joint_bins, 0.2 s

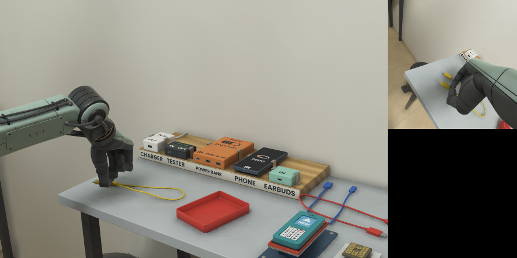R joints -9 -7 101 23 -64 -41, 479 153 30, 0 0 -100, 71 71 0, 0, tips 23 47 129, 25 62 131, 8 53 76, -14 51 68. Torso joints 769. Base. Camera 80 -916 543, 48 81 -32, 85 -52 -3

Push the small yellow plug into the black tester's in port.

121 131 136 114 127 155 0 128 128 128 128 128 128 128 128 128 128 128 128 128 128 128 128
